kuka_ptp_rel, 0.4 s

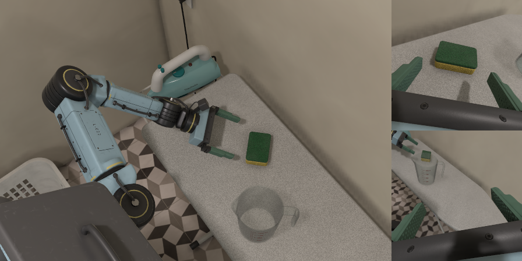R joints 67 33 -34 121 -87 73 -28, 391 -23 1207, 18 88 -45, 90 4 43, 110. L joints 68 136 -115 120 38 22 -144, 200 572 945, 89 0 -45, 0 -100 -1, 110. Torso joints 274. Camera 296 -66 2163, -15 46 -87, 98 18 -7

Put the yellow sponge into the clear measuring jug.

R: PTP_REL {A1 0.04, A2 -0.03, A3 -0.03, A4 0.02, A5 -0.04, A6 0.01, A7 0.06}
L: PTP_REL {A1 6.72, A2 -1.50, A3 -4.64, A4 -1.49, A5 0.25, A6 -1.52, A7 -2.91}
